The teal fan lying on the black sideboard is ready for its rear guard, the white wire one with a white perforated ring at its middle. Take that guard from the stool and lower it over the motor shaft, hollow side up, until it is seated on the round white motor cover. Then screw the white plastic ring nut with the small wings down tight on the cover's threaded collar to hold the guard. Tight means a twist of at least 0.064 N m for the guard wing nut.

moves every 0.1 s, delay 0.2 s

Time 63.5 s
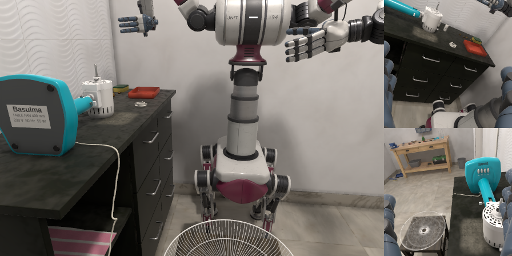C519 R443482537499507400400509502126t500425645i523574647m500574647r477574647e452409557 L575499451408516536528461588126t500576645i523426647m500426647r477426647e659438483

hold
R500503500e499504496 L500503500e503505500
R500509499e497513492 L500510500e509515499
R500517499e497520492 L500519499501500500500e512526498
R500524498501500500500e497524496 L500525498e513532497
R500529499e495526500 L500530499e512534495
R500528499e495525501 L500529499e511532495
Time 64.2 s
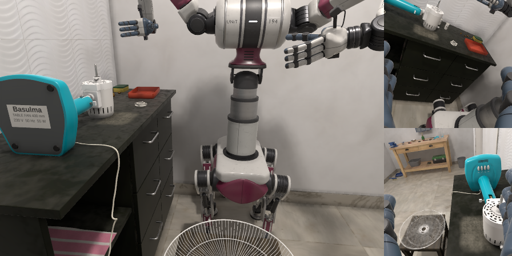C519 R443490537499508400400509502126t500425645i523574647m500574647r477574647e450416554 L575508451408516536528461588126t500576645i523426647m500426647r477426647e663448482

R499524500e497523499 L500525500e510528495
R499522499501500500500e499522496 L500521500e510525496
R500524495503500500500e499523489 L500520500e511525496
R500523493503500499500e499522482 L500517500e512523497
R499515494502500499500e501518482 L500508500e512517500
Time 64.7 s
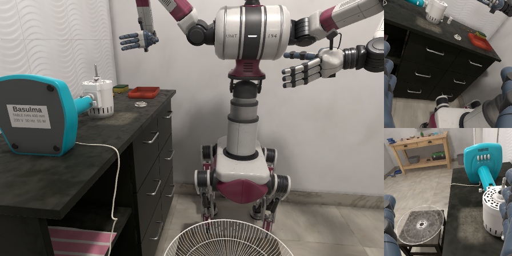C519 R443503536498510400400509502126t500425645i523574647m500574647r477574647e449429552 L575520451408516536528461588126t500576645i523426647m500426647r477426647e669463480

R499505498501500500500 L501501502499500500500e509508502
L501497502
hold
R500502500
hold
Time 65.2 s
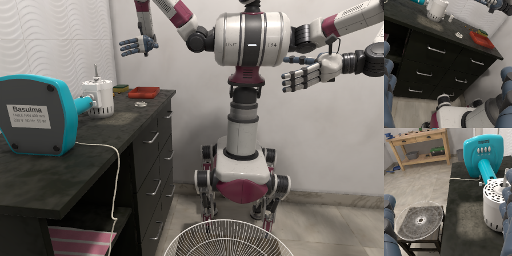C519 R443506535499512401400509503126t500425645i523574647m500574647r477574647e449433548 L575521451408516536528462588126t500576645i523426647m500426647r477426647e672467480

Rt500503500i500497500m500497500r500497500 L500502499t500496500i500504500m500504500r500504500
R500502501501497503500t500511500i500489500m500489500r500489500 L499508500497500499500t500488500i500512500m500512500r500512500
R498506501503493506500t500512500i500488500m500488500r500488500 L497517499494500498500t500488500i500512500m500512500r500512500
R498509501504490508500t500510499i500489499m500489499r500489499 L495526499491499498500t500490500i500511500m500511500r500511500
R498510502505488510500t500507499i500490499m500490499r500490499 L495531499489499498500t500493500i500511500m500511500r500511500
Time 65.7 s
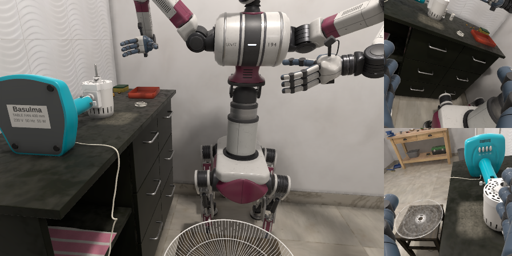C519 R442507535503513401400505498114t500433646i523564647m500564647r477564647e449434548 L575525451408519535527465590113t500566645i523436647m500436647r477436647e672469479

R497511503506486512500t500506500i500489500m500489500r500489500 L495535499488499497500t500494500i500511500m500511500r500511500
R497511502506486513500t500506500i500488500m500488500r500488500 L494538498487499496500t500494500i500511500m500511500r500511500
R497512501506486513500t500507500i500487500m500487500r500487500e497506487 L494539498487498495500t500493500i500511500m500511500r500511500
R498511501506486513500t500508500i500488500m500488500r500488500e496508482 L495539499486498495500t500492499i500511500m500511500r500511500
R498511502506486513500t500509499i500488500m500488500r500488500e498506486 L495539499486498495500t500492499i500511500m500511500r500511500
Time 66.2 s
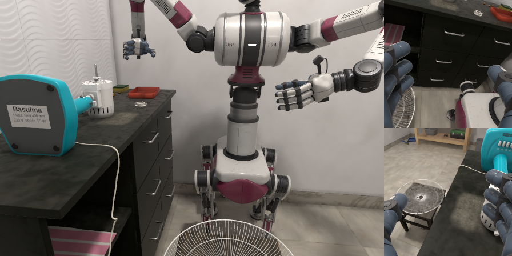C519 R442514536524527407406484471085t500443645i523546646m500546646r477546646e448436545 L571545450409533527523486596086t500557646i523453647m500453647r477453647e670475476

R498511502505486512500t500509499i500488500m500488500r500488500 L494539499486498495500t500491500i500512500m500512500r500512500
R497511502505486512500t500510500i500495500m500495500r500495500 L495538500486498495500t500490500i500512500m500512500r500512500
R497511501506486513500t500511500i500495500m500495500r500495500 L495537499486498494500t500490500i500512500m500512500r500512500
R498511501506486513500t500511500 L496537500487498494500t500490500i500505500m500505500r500505500
R499511501506486513500t500511500e503506478 L496537500487498494500t500490500i500505500m500505500r500505500
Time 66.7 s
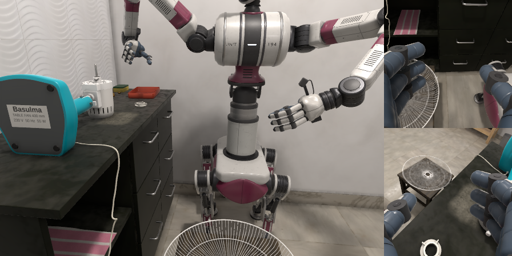C519 R441520537538541417420469448063t500454645i523535647m500535647r477535647e448437540 L569564449412545516521506598059t500546645i523468647m500468647r477468647e669484473

R498512502506486513500t500504500i500496500m500496500r500496500e503508475 L496537500487498494500t500488500
R498512501506485512500t500502500i500499500m500499500r500499500 L495537500487498494500t500488500
R498511501506485512500t500503500i500498500m500498500r500498500 L496536500486498494500t500495499i500504499m500504499r500504499
R498510502506486513500t500510498i500496499m500496499r500496499 L497535501486497494500t500497500i500501500m500501500r500501500
R499511501506486513500t500501500i500501500m500501500r500501500 L497535501487497494500t500496499i500502499m500502499r500502499
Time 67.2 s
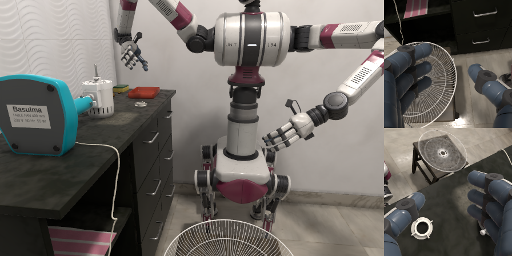C519 R440526538546559434446460426051t500463645i523531647m500531647r477531647e450439530 L567584449417556501520527594041t500532645i523473647m500473647r477473647e668497471

R499511501506486513500t500501500e510502480 L496535501488497493500t500490498i500504499m500504499r500504499
R498511501506486513500e509509473 L497535500487497493500t500499500i500500499m500500499r500500499
R498511501506486512500e511507475 L497535501487497493500t500499500i500498500m500498500r500498500
R499512501506486512500 L498535501487497493500t500502501i500497501m500497501r500497501
R500511501505486513500 L497533502487496493500
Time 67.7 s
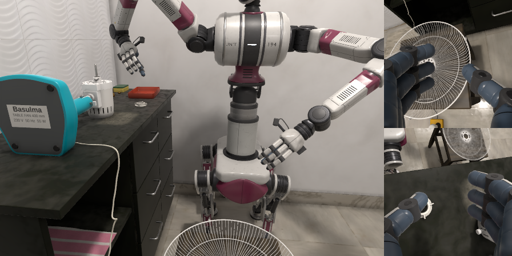C519 R439533539545577455480459411049t500466645i523532647m500532647r477532647e456440520 L565605449426565482521548585035t500527645i523475646m500475646r477475646e668515473

R499511502505486513500 L497533502488496493500
R499511501506486513500 L497534502488496493500
R499511501506485513500 L497534502488496493500
R500511501506485513500 L498533503488496493500e489536514
R499511501506486513500 L498532503488496492500e487534515
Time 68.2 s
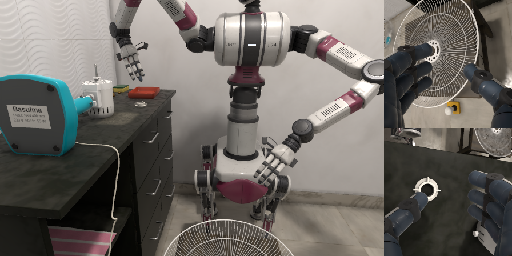C519 R438539540536589472510466406049t500466645i523532647m500532647r477532647e464440512 L564621449436568464523561576037t500528645i523473647m500473647r477473647e664534478

R499512501506486512500 L498533503488496492500
R500512501506486512500 L498532502488496492500
R500511502506486513500 L498531503489496492500
R500511502506486513500 L499528503490496493500
R500511502506486512500 L499526503491497494500
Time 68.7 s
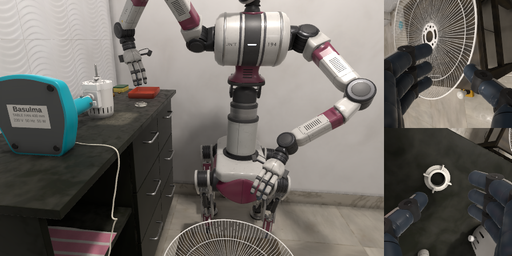C519 R438545541519597489540482410049t500466645i523532647m500532647r477532647e473440505 L563637450449567446528572563037t500528645i523473647m500473647r477473647e656550485

R500510501505488511500 L499522502492497494500e484521513
R500508501504490509500 L499518502493497495500
R500506501503493507500 L499514501494498496500
R500504501502495505500 L499510501496498497500
R500502500501497503500 L500506501
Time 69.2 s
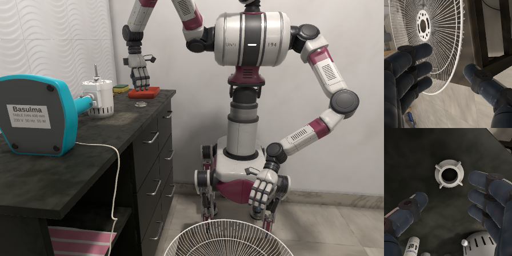C519 R437550542503600499560498420049t500466645i523532647m500532647r477532647e480440502 L563648450458563435532578554037t500528645i523473647m500473647r477473647e647559491

R500501500 L500502500
hold
hold
hold
R501509498 L497508495
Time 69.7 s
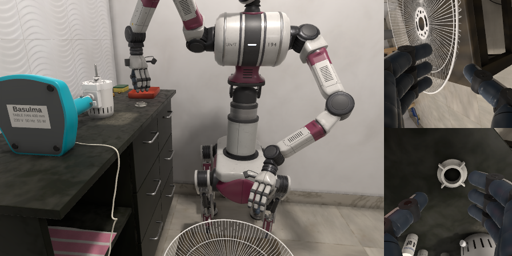C519 R437551542500600500562500421049t500466645i523532647m500532647r477532647e481439502 L563650451459563434533578554037t500528645i523473647m500473647r477473647e646561492

R502519497e487504502 L494516490
R502526496e482506503 L490521487
R502527497 L490523485
R502524498 L491521486
R501520499 L492517488
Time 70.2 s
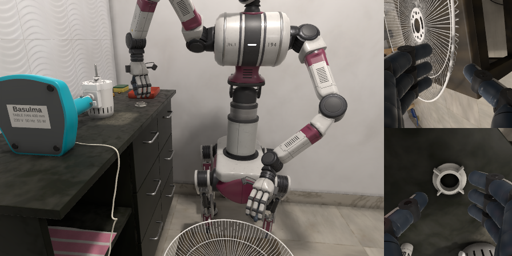C519 R438560541500600500562500421049t500466645i523532647m500532647r477532647e474442503 L559658445459563434532578554037t500528645i523473647m500473647r477473647e637564493

R501514500 L494513490
R500510500 L496510492
R500506500 L498506496
hold
L500500500
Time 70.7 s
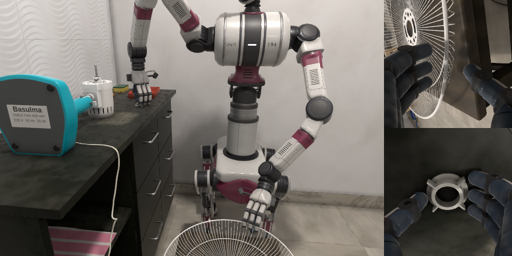C519 R438567541500600500562500421049t500466645i523532647m500532647r477532647e468446503 L556665441459563434532578554037t500528645i523473647m500473647r477473647e628567496

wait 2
Rt500505500i500495500m500495500r500495500 Lt500495500i500505500m500505500r500505500
hold
Ri500495500m500495500r500495500 Lt500495500i500505500m500505500r500505500
Rt500505500i500496500m500499500r500496500 Lt500495500i500505500m500505500r500505500
Rt500506498m500497499r500497499 Lt500495500i500505500m500505500r500505500
Rt500507498i500497499 Lt500495500i500505500m500505500r500505500
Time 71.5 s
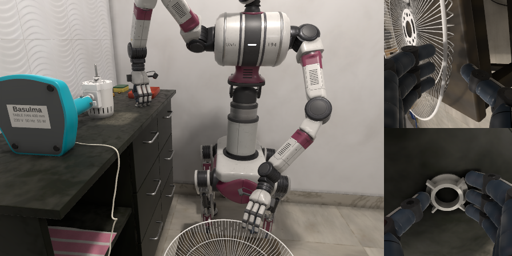C519 R438567541500600500562500421042t500469645i523528647m500529647r477528647e468445503 L556665441459563434532578554028t500524645i523478647m500478647r477478647e628567496

Rt500508498i500495499m500495499r500496499 Lt500495500i500505500m500505500r500505500
Rt500508498r500495499 Lt500495500i500505500m500505500r500505500
R500500500t500509498i500494499m500496500r500494499 Lt500495500i500505500m500505500r500505500
Rm500496500 Lt500495500i500505500m500505500r500505500
Rt500511498i500494499m500495500r500494499 Lt500495500i500505500m500505500r500505500
